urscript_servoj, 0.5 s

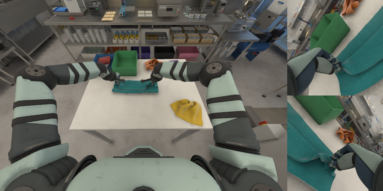R joints 105 10 55 78 48 15 -19, 622 -65 847, 1 0 -100, 100 -3 1, 2, tips 10 28 105, 18 42 105, 4 43 105, -10 38 103. L joints 108 29 48 84 38 12 -35, 628 196 846, 0 0 -100, -100 2 0, 0, tips 11 -30 105, 18 -41 105, 3 -43 106, -10 -38 102. Torso joints 690. Base. Head 0 56. Camera 127 1 1411, 56 0 -83, 0 -100 0
servoj([1.8307, 0.1662, 0.9547, 1.3562, 0.8435, 0.2571, -0.3254]) # right
rq_move(250) # right
set_thumb([0.010, 0.028, 0.105]) # right
set_index([0.018, 0.042, 0.105]) # right
set_middle([0.004, 0.043, 0.105]) # right
set_ring([-0.010, 0.038, 0.103]) # right
servoj([1.8888, 0.4997, 0.8415, 1.4666, 0.6570, 0.2011, -0.6061]) # left
rq_move(255) # left
set_thumb([0.011, -0.030, 0.105]) # left
set_index([0.018, -0.041, 0.105]) # left
set_middle([0.003, -0.043, 0.106]) # left
set_ring([-0.010, -0.038, 0.102]) # left
set_torso([0.690])
set_base([0.000, 0.000, 0.0000])
set_head([0.0000, 0.9778])

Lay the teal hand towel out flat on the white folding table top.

servoj([1.8129, 0.1521, 0.9497, 1.3249, 0.8450, 0.2553, -0.3159]) # right
rq_move(255) # right
set_thumb([0.018, 0.069, 0.082]) # right
set_index([0.015, 0.019, 0.092]) # right
set_middle([0.004, 0.032, 0.099]) # right
set_ring([-0.010, 0.033, 0.100]) # right
servoj([1.8681, 0.4847, 0.8399, 1.4432, 0.6508, 0.2098, -0.5931]) # left
set_thumb([0.018, -0.069, 0.082]) # left
set_index([0.015, -0.018, 0.093]) # left
set_middle([0.004, -0.031, 0.099]) # left
set_ring([-0.010, -0.039, 0.102]) # left
set_base([0.000, 0.000, 0.0001])
